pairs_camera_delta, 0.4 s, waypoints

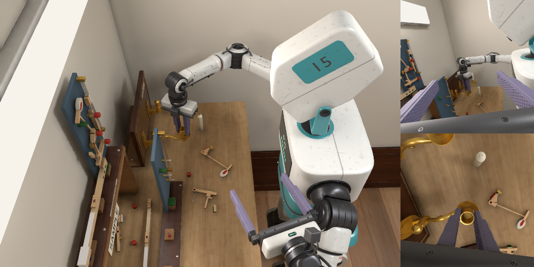R -68 -13 1508, 6 63 77, 90 30 -32, 28. L 147 134 931, -34 -66 67, 94 -27 21, 128. Base. Camera 1275, -6 -64 -77

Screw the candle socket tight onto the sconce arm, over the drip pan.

R: position x=+0 y=+0 z=-1 rotation rx=+0.3 ry=+3.0 rz=+3.6 grip=+15 | L: position x=+1 y=+0 z=+0 rotation rx=+0.1 ry=-0.1 rz=-0.1 | base forward=+0 left=+0 turn_left=+0.0
